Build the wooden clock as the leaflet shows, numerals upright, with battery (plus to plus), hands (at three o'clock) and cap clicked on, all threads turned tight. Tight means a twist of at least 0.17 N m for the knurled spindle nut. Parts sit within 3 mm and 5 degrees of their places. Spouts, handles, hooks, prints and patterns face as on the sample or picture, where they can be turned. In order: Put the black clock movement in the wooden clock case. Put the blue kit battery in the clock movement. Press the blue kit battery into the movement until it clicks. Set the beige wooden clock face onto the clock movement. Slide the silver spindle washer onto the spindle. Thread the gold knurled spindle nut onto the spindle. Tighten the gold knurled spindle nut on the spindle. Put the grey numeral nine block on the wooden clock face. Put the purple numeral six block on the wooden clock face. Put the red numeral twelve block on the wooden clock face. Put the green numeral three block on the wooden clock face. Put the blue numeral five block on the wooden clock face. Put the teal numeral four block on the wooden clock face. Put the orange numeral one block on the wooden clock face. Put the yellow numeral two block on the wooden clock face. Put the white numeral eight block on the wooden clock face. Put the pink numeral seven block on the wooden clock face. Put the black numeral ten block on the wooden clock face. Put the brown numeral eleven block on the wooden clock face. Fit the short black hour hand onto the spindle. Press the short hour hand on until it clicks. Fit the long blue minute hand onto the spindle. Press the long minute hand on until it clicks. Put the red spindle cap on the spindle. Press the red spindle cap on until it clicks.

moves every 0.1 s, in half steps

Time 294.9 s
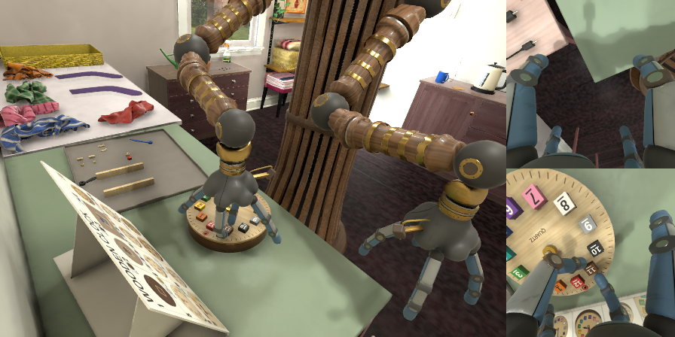C533 R497636385500600500469500405028t500476678i635500666m500524679r363500665e459550481 L603626349500600500413500550196t500610679i610500679m500390679r390500679e564573445

R500466503i510500492r492500493e493482492
R500474503i507500494r495500496
R500490503r496500497
hold
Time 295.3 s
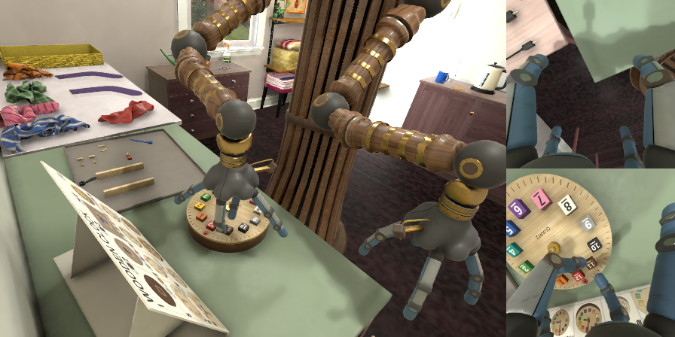C533 R497631385500600500469500405029t500476678i645500658m500525679r355500658e457548480 L603626349500600500413500550196t500610679i610500679m500390679r390500679e564573445

hold
Rt500495502m500505502
Rt500475507m500525507
Rt500447508m500555507r499500499
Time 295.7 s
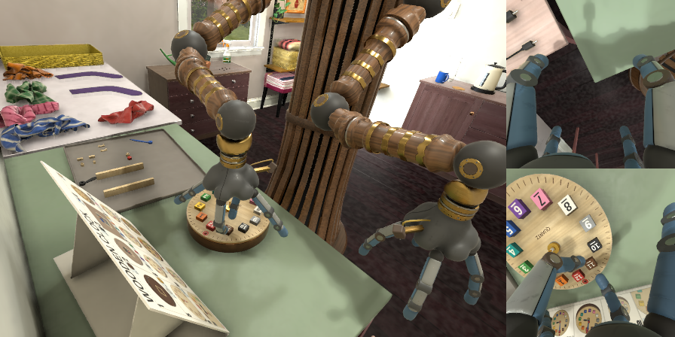C533 R497631385500600500469500405044t500468681i646500658m500531681r355500659e457548480 L603626349500600500413500550196t500610679i610500679m500390679r390500679e564573445

Rt500430500m500570500
Rt500445495m500561494
Rt500467492m500537492
Rt500485495r498500498
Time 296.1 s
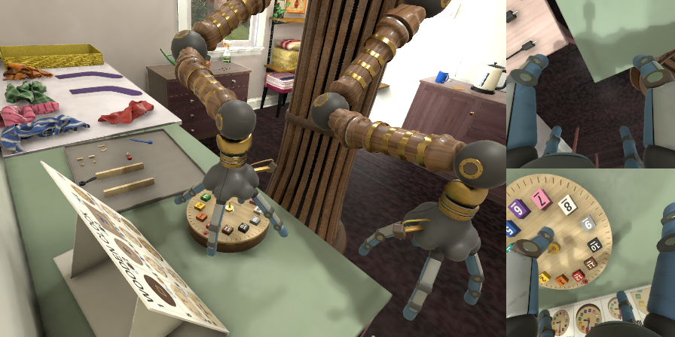C533 R497631385500600500469500405188t500396681i646500658m500604681r356500659e457548480 L603626349500600500413500550196t500610679i610500679m500390679r390500679e564573445

hold
hold
hold
Rt500501500
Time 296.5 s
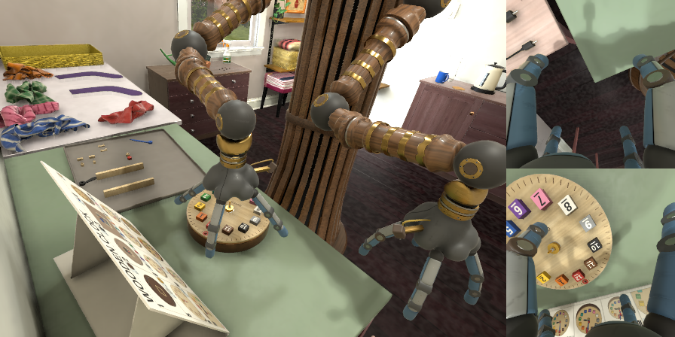C533 R497631385500600500469500405195t500389679i646500658m500610679r356500659e457548480 L603626349500600500413500550196t500610679i610500679m500390679r390500679e564573445

R500494503t500511500m500495500r498500498
R500488503t500513500m500489500
R496478505t500512500m500488500
R491470511t500507500m500489500
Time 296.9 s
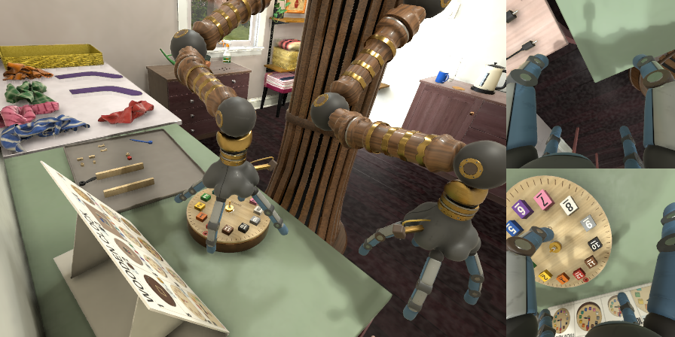C533 R497629385500600500469500405177t500402679i646500658m500599679r357500660e456547481 L603626349500600500413500550196t500610679i610500679m500390679r390500679e564573445

R476472522t500505500m500489500
R456484537500502500500t500504500m500489500
R439494549500504500500t500505500m500489500e458502548
R427498557500504500500t500507500m500489500e453502557
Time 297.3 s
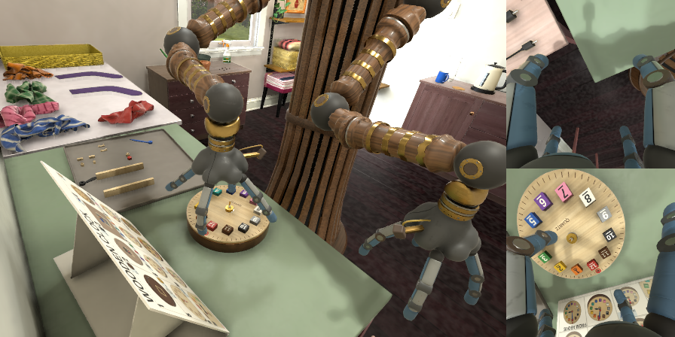C533 R488625392500600500467499405157t500409679i646500658m500586679r357500660e448547489 L603626349500600500413500550196t500610679i610500679m500390679r390500679e564573445

R419498561501506498500t500508500m500489500e454504563
R418500560501506498500t500508500m500489500e458504564
R417498554502504501500t500508500m500489500e463502560
R415498553502504501500t500508500m500488500e469500557
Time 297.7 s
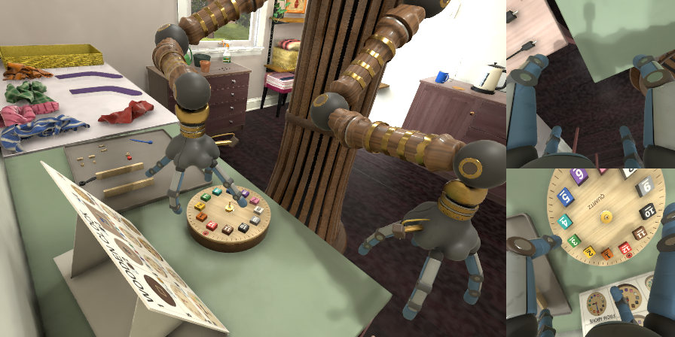C533 R469625405500600499464499407134t500419679i646500658m500573679r357500660e438548505 L603625350500600500413500550196t500610679i610500679m500390679r390500679e564573445

R415500550502506501500t500508500m500488500e471498556
R416498549502506501500t500508500m500488500e474494553
R413498546500506500500t500508500m500488500e476494547
R411498542t500511500m500487500e478492544
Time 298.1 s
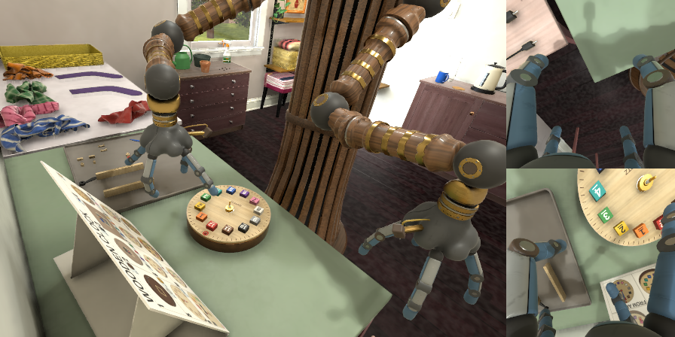C533 R450625416500600499460499408110t500429679i646500658m500559679r357500660e431548519 L603626350500600500413500550196t500610679i610500679m500390679r390500679e564573445

R411498540502504501500t500512500m500487500e480490538
R411498540502506501500t500512500m500487495e484490533
R410498537500506500500t500512500m500487489e487490530
R409498533500504500500t500512500m500489487e487488523
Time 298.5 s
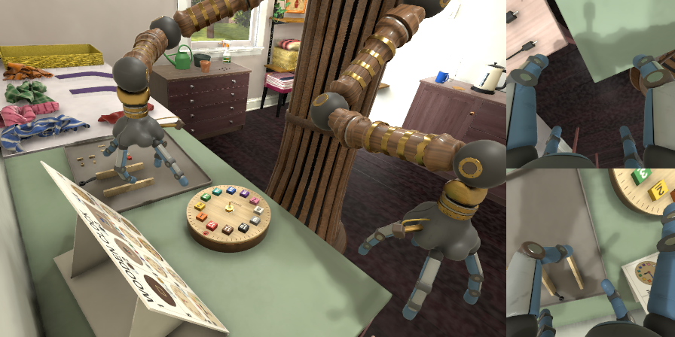C533 R429625425500600500457500410078t500444679i646500658m500542674r357500660e427546529 L603625350500600500413500550196t500610679i610500679m500390679r390500679e564573445

R408498530502504501500t500513497m500489489e489486517
R408498527502506501500t500513492m500489494e491486511
R406502526499506502500t500511489m500489497e492486504
R406514523499504502500t500511487e497490498
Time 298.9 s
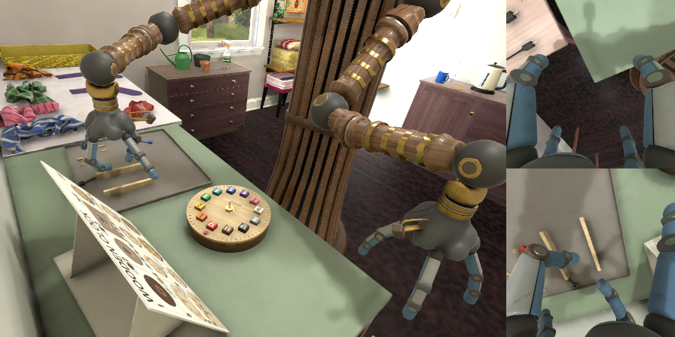C533 R407626431501600500453500412048t500461671i646500658m500528664r357500660e424543533 L603625350500600500413500550196t500610679i610500679m500390679r390500679e564573445

R404524522500504503500t500511491m500495499e501496486
R406534520500506503500t500509496e504500472
R415536515t500506499e507500465
R429534510499504502500t500504500e510498462
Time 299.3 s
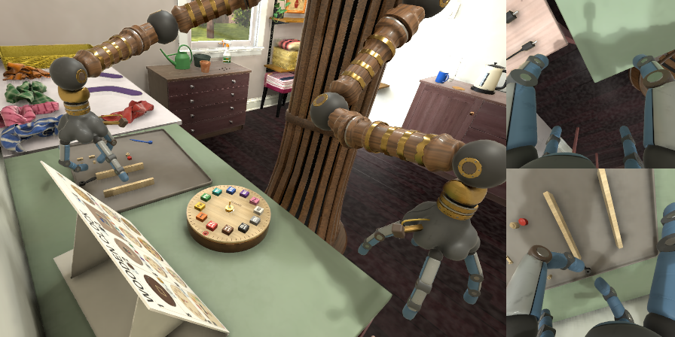C533 R386633435501600500451501413031t500472663i646500658m500524663r357500660e425542530 L603625350500600500413500550196t500610679i610500679m500390679r390500679e564573445

R451524507t500504499
R476512504t500497499i499500501m500496498r498500498
R493504502t500501497i494500505m500491495r501500501
Rt500502499i500500501m500499499r497500497
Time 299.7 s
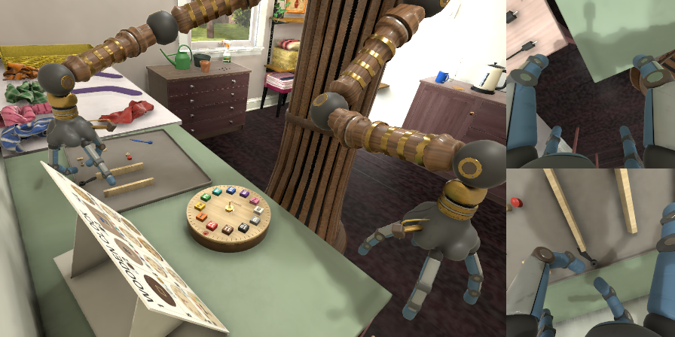C533 R378638436501600500449500414027t500473662i644500659m500520661r358500661e426542526 L603625350500600500413500550196t500610679i610500679m500390679r390500679e564573445

R503498500t500507498i497500503m500497498r499500499
Rt500508497i492500506m500494496r503500502
Rt500507497i492500506m500492495r507500506
Rt500497503i505500496m500506504r495500496
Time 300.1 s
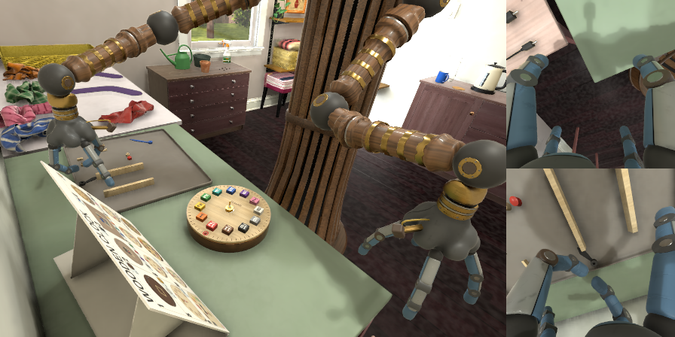C533 R378638436500600500449500414012t500482658i637500665m500514657r363500666e426542526 L603625350500600500413500550196t500610679i610500679m500390679r390500679e564573445

R504496501r494500495
R506496499
R506496499r495500496
hold
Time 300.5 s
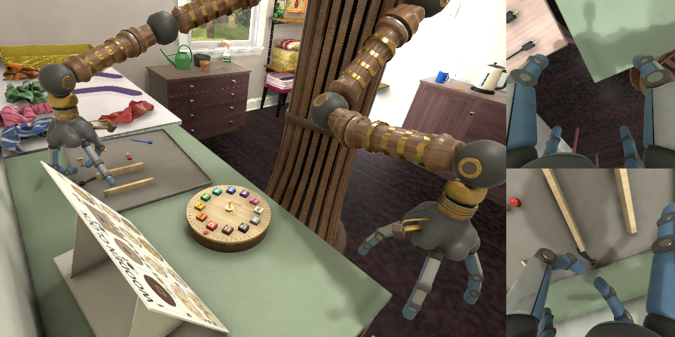C533 R379638436500600500449500414026t500477663i645500659m500523663r359500662e426542526 L603625350500600500413500550196t500610679i610500679m500390679r390500679e564573445

Rr495500496
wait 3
Rr498500498
hold
hold
Rt500507504m500493501
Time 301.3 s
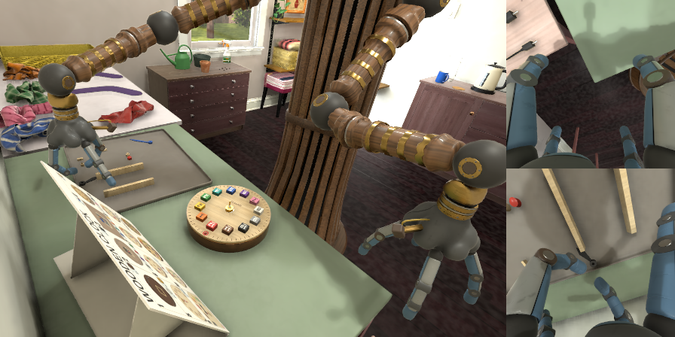C533 R379638436500600500449500414026t500477663i645500659m500523663r356500659e426542526 L603625350500600500413500550196t500610679i610500679m500390679r390500679e564573445

hold
Rt500505503m500493500
Rt500501503m500496502
Rt500499502
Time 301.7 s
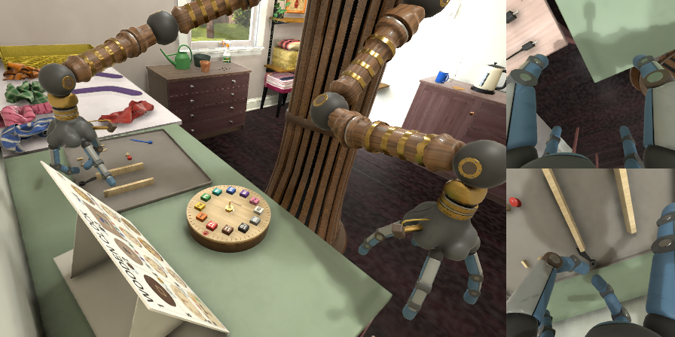C533 R379638436500600500449500414013t500483668i645500659m500516665r356500659e426542526 L603625350500600500413500550196t500610679i610500679m500390679r390500679e564573445

Rt500499502m500500503
Rm500502504
Rm500503504
Rm500503504
Rm500503504
Rm500504504
Rm500504504
Rt500509502m500493500
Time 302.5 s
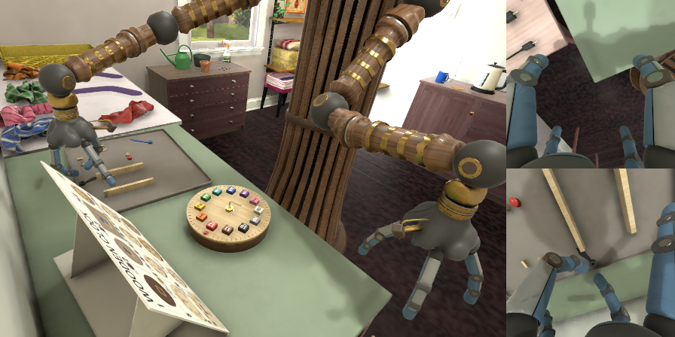C533 R379638436500600500449500414020t500482669i645500659m500522674r356500659e426542526 L603625350500600500413500550196t500610679i610500679m500390679r390500679e564573445

Rt500508505m500493500
Rt500507504m500493500
Rt500506504m500493500
Rt500501505m500493499
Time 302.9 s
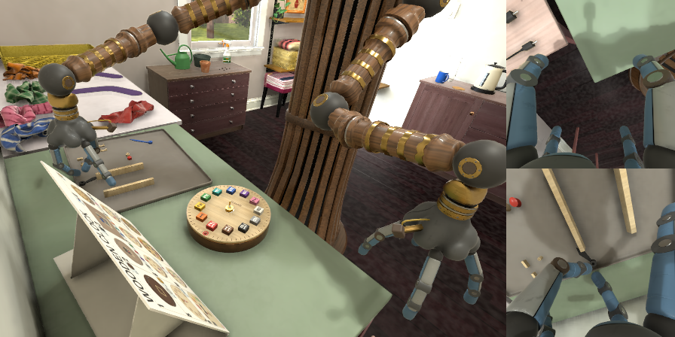C533 R379638436500600500449500414003t500491675i645500659m500514675r356500659e426542526 L603625350500600500413500550196t500610679i610500679m500390679r390500679e564573445

Rt500499504m500493499
Rm500493499
Rm500494499
Rm500497500
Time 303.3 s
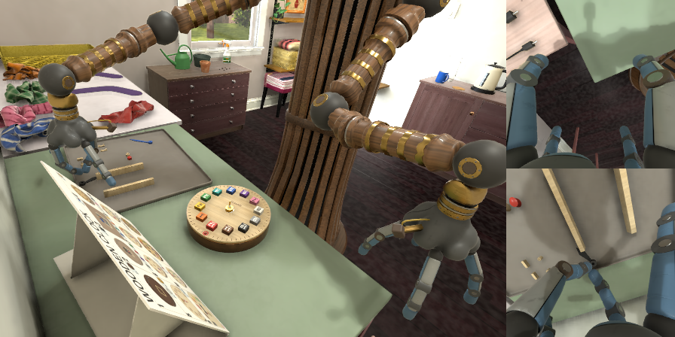C533 R379638436500600500449500414000t500490679i645500659m500507674r356500659e426542526 L603625350500600500413500550196t500610679i610500679m500390679r390500679e564573445

Rm500499502
Rm500501502
Rm500502503
Rm500503503
hold
R503502502504502498500
R502508501508502496500
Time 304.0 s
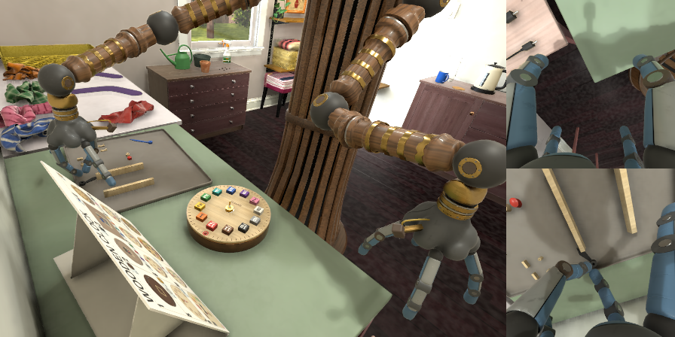C533 R379638436501600501449501414000t500490679i645500659m500510679r356500659e426542525 L603625350500600500413500550196t500610679i610500679m500390679r390500679e564573445

R503514500508500496500
R504520498507500498500
R504522501
R503518502
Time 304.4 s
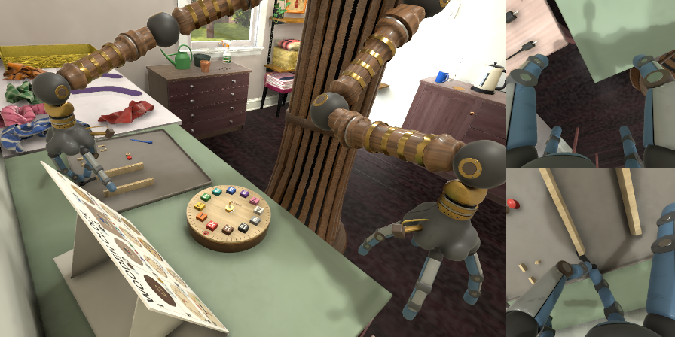C533 R379643436503600506449507414000t500490679i645500659m500510679r356500659e429542518 L603626349500600500413500550196t500610679i610500679m500390679r390500679e564573445

R502514504
R504508501500500500500
R504504501m500503502
Rm500506504
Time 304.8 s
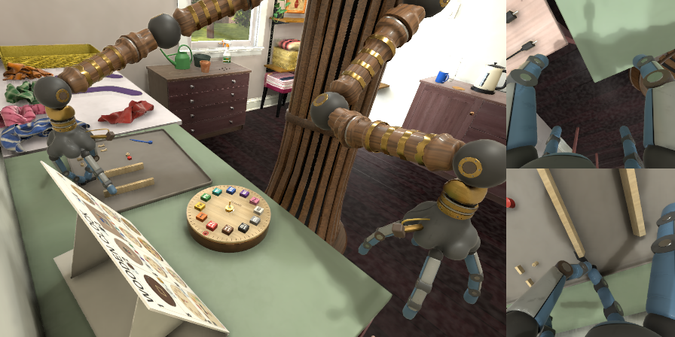C533 R379645436503600506449507414000t500489679i645500659m500507677r356500659e430543516 L603625350500600500413500550196t500610679i610500679m500390679r390500679e564573445

Rm500509505
Rm500513507
Rm500516507
Rm500517508
R502502507
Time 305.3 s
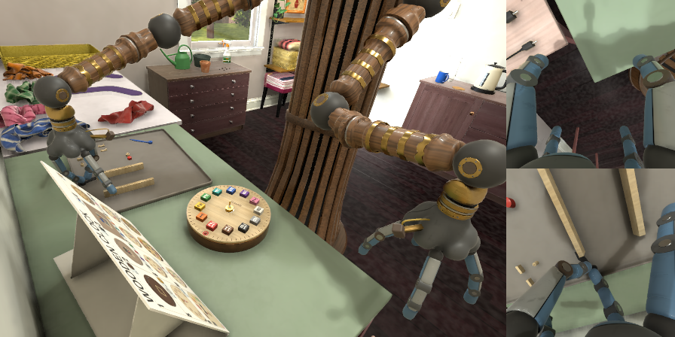C533 R378644436503600506449507414000t500489679i645500659m500509678r356500659e430543516 L603625350500600500413500550196t500610679i610500679m500390679r390500679e564573445

R502502514m500517507
R498504522m499515506
R498506526m496512505
R498508522m494508504
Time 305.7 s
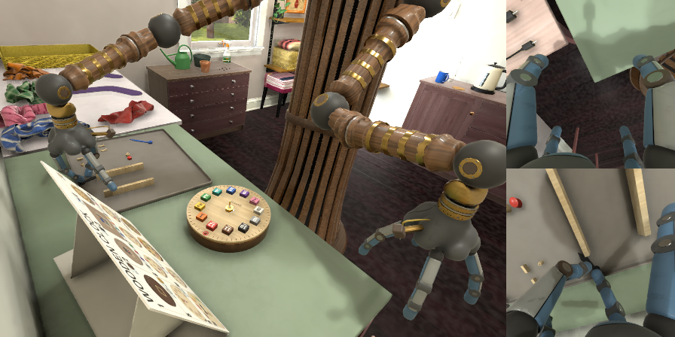C533 R378644439503600506449506414005t500490679i645500659m502514681r356500659e428543521 L603625350500600500413500550196t500610679i610500679m500390679r390500679e564573445

R501508516m493503502
Rm493499501
R502504507m496497500
R504492505m500497500
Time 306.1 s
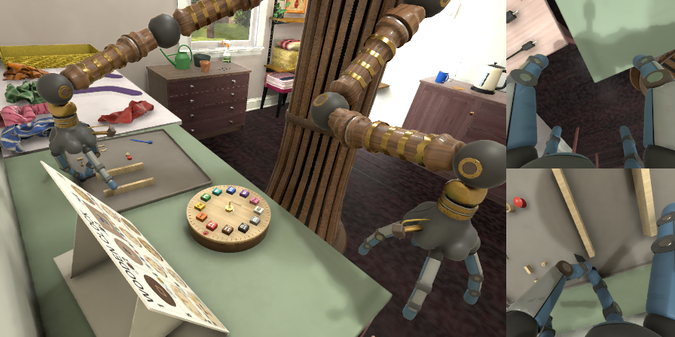C533 R377644440503600506449507414000t500490679i645500659m495509679r356500659e428544522 L603626350500600500413500550196t500610679i610500679m500390679r390500679e564573445

R503478502m505500500
R502470501m506500499
R503470502m504501499e494484495
Rm501501500
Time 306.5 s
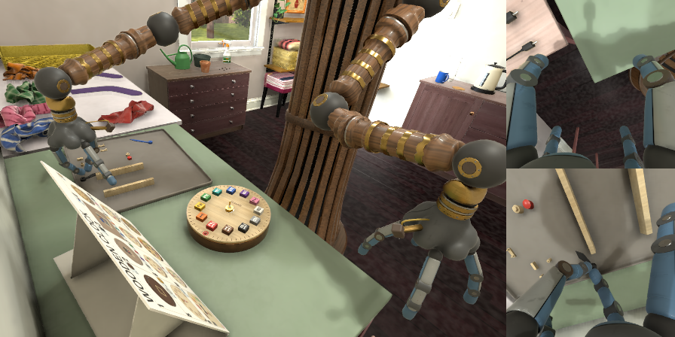C533 R377639441503600506449507414000t500490679i645500659m500509679r356500659e426542524 L603625350500600500413500550196t500610679i610500679m500390679r390500679e564573445

R504494501
hold
hold
R502496501500496500500t500496495m500508491
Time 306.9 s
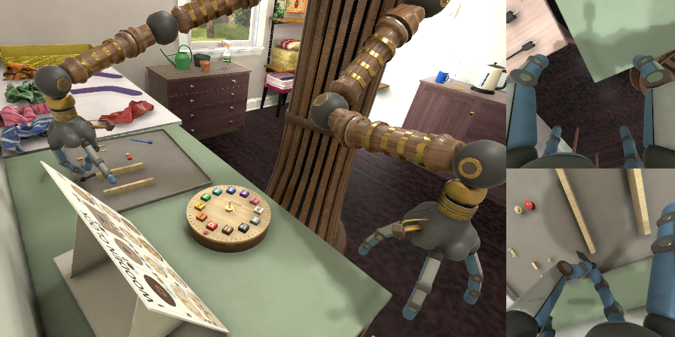C533 R377639441503600506449507414000t500490679i645500659m500510679r356500659e426541524 L603625350500600500413500550196t500610679i610500679m500390679r390500679e564573445

R503496500499488502500t500489486m500514484
R503496500499468502500t500491486
R501496498497448500500t500490491
R500496497494430501500t500494497e497492498
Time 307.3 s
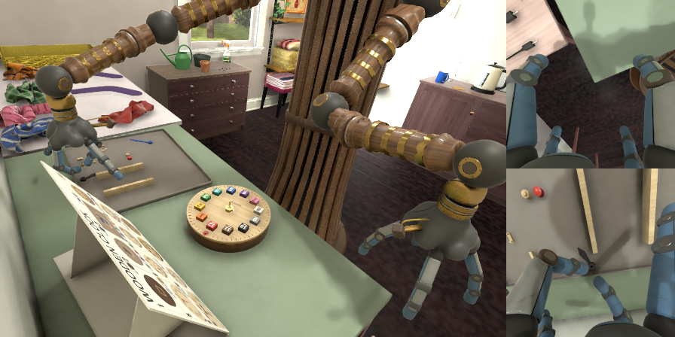C533 R377639440502600505471506405022t500480664i645500659m500522663r356500659e426541525 L603625350500600500413500550196t500610679i610500679m500390679r390500679e564573445

R501498498494418501500t500497498
R500498497494414501500t500499499
R501500496496414499500e499494494
R502504497496424499500
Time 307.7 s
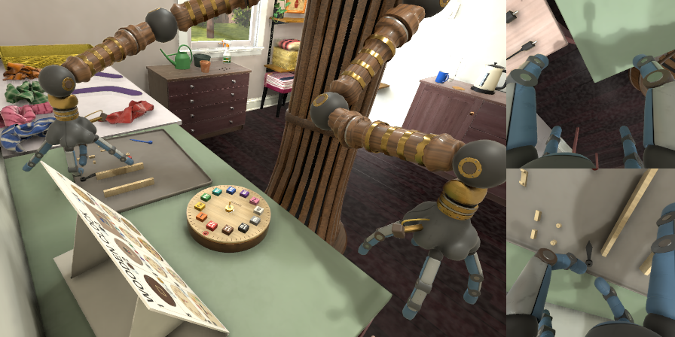C533 R376639439499600502535502406027t500477663i645500659m500524663r356500659e425539527 L603625350500600500413500550196t500610679i610500679m500390679r390500679e564573445

R501510498496440499500
R500510500498462499500
R502504501500482500500
R504500501
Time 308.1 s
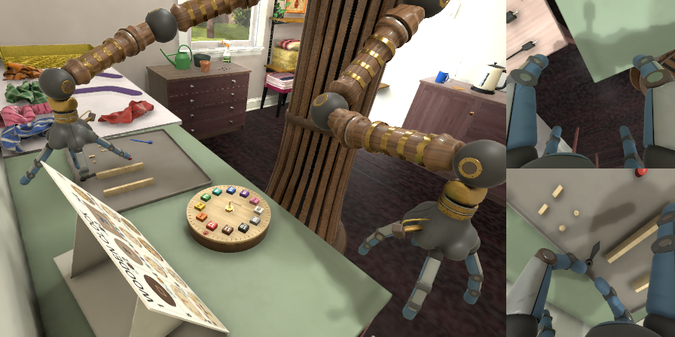C533 R376641439500600500563500423027t500477663i645500659m500524663r356500659e425540527 L603625350500600500413500550196t500610679i610500679m500390679r390500679e564573444

hold
hold
hold
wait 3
R500502503
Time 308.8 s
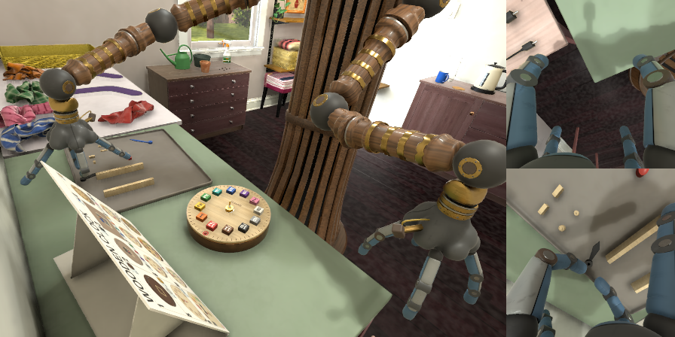C533 R376642439500600500563500423027t500477663i645500659m500524663r356500659e425540527 L603625350500600500413500550196t500610679i610500679m500390679r390500679e564573444

R498508506500502500500
R499516504500504500500
R500522503
R503524502
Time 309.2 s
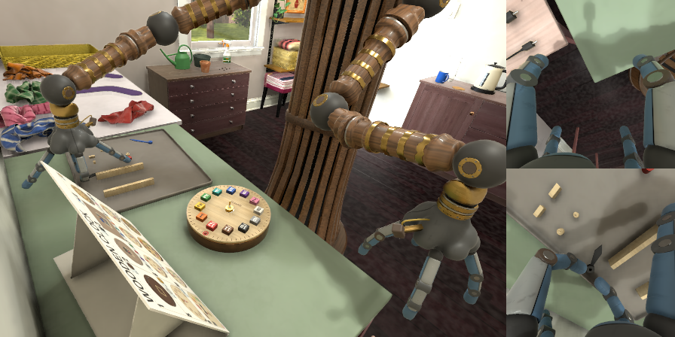C533 R375646439500600500562500421027t500477663i645500659m500524663r356500659e426542525 L603625350500600500413500550196t500610679i610500679m500390679r390500679e564573445

R503522502
R503516502e509504479
R503510502e506500482
R502502501
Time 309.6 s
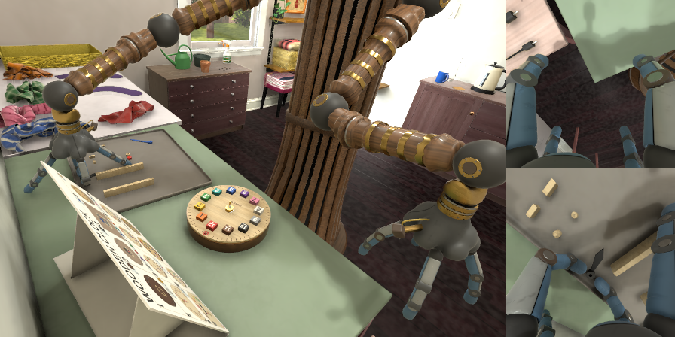C533 R375650440500600500562500421027t500477663i645500659m500524663r356500659e427543524 L603625350500600500413500550196t500610679i610500679m500390679r390500679e564573445

hold
hold
Rt500503500m500497500r498500498
Rt500505500m500495500
Rt500505500m500495500
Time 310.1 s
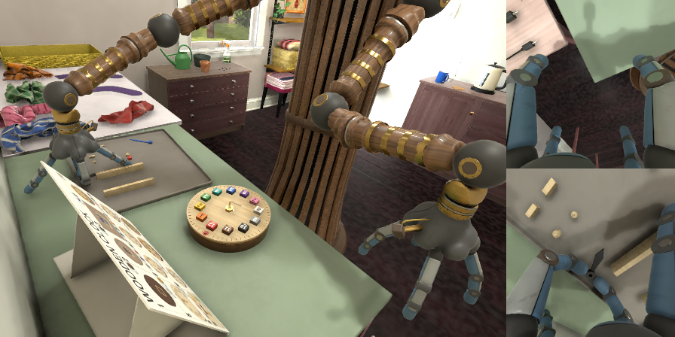C533 R375650440500600500562500421020t500481663i645500659m500521663r356500660e427543523 L603625350500600500413500550196t500610679i610500679m500390679r390500679e564573445

Rt500505500m500494500
Rt500505500m500494500
Rt500505500m500494500
Rt500501499m500498499
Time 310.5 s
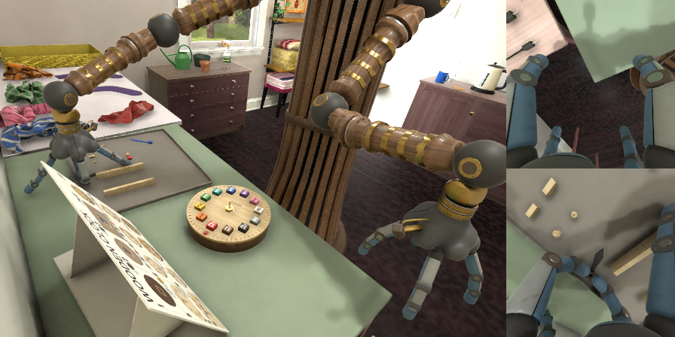C533 R375650440500600500562500421011t500485664i645500659m500516665r357500660e427543523 L603625350500600500413500550196t500610679i610500679m500390679r390500679e564573445

Rt500502497i500500499m500496496r499500499
Rt500504495i496500503m500493493r503500502
Rt500505496i492500506m500492494r507500506
Ri493500506r508500506
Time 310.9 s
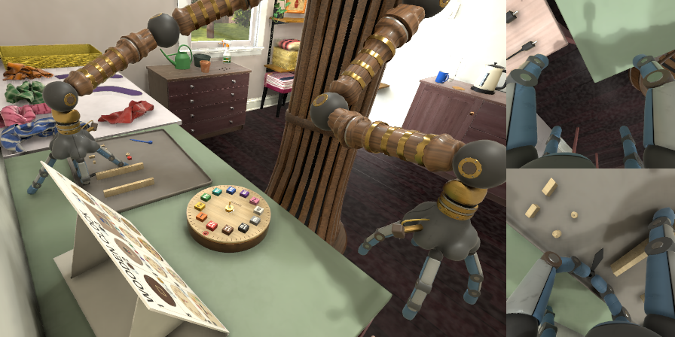C533 R375650440500600500562500421010t500485662i636500666m500515662r364500666e427543523 L603625350500600500413500550196t500610679i610500679m500390679r390500679e564573445

Rt500503498i495500504m500495497r506500504
Ri498500501m500496498r502500501
Ri499500500r502500501
Rr503500501
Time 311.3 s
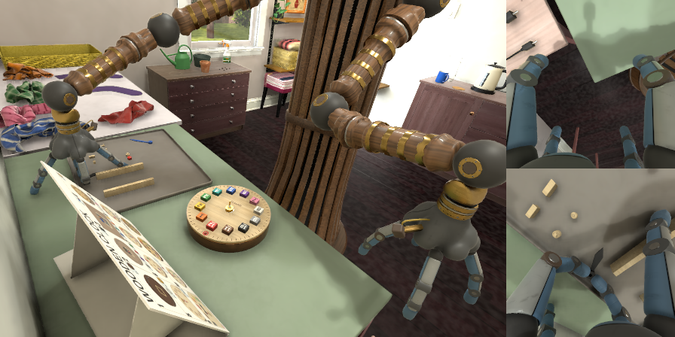C533 R375650440501600501562500421010t500485662i634500667m500515663r368500668e427543523 L603625350500600500413500550196t500610679i610500679m500390679r390500679e564573445

hold
R503496500i502500498r503500502
R503494500
R502484501
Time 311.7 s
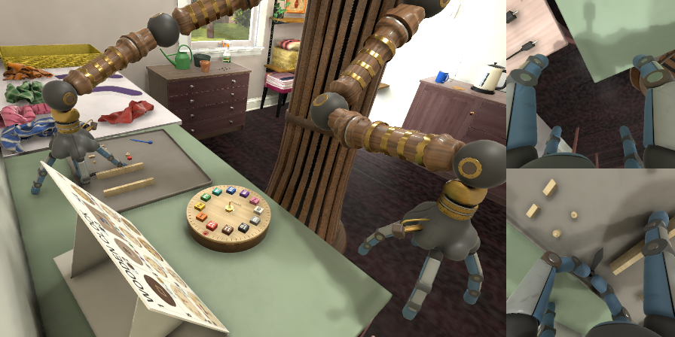C533 R376649440501600501562500422010t500485662i632500669m500515663r371500670e427543523 L603625350500600500413500550196t500610679i610500679m500390679r390500679e564573445

R504472501
R508462499499498502500
R517454498499494502500
R543452490500486500500
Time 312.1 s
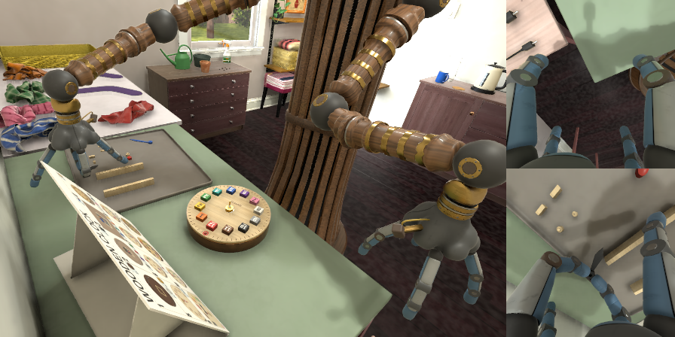C533 R378641439499600500565500424010t500485662i630500670m500515663r371500671e425541528 L603625350500600500413500550196t500610679i610500679m500390679r390500679e564573445

R572452483500476500500e489484514
R601454475501464498500e490482510
R620454469501456498500e493484502
R631454465501452498500e497486490
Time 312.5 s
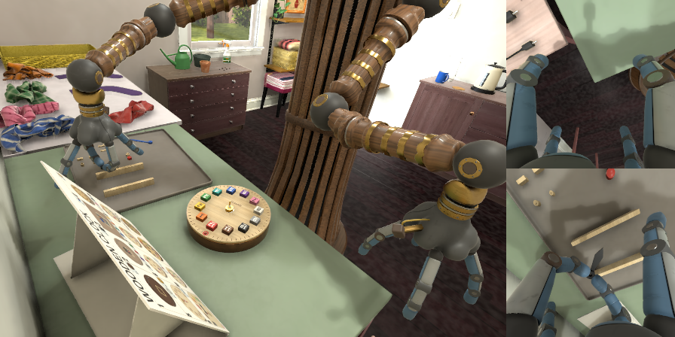C533 R401631433499600500584501445010t500485662i630500670m500515663r371500671e422537533 L603625350500600500413500550196t500610679i610500679m500390679r390500679e564573444

R634454465501452498500e500486480
R633458466500452497500e501488470
R631464465500452497500e504488460
R632476464501452498500e509492449
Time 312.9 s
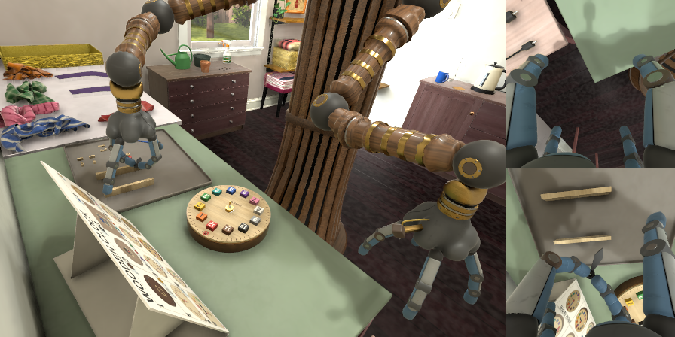C533 R430623425499600499598501479010t500485662i630500670m500515663r371500671e422533529 L603625350500600500413500550196t500610679i610500679m500390679r390500679e564573444

R634486465501452498500e517498440
R633494466501452498500e520502435
R631498465501452498500e524502430
R631504465501454498500e531504425
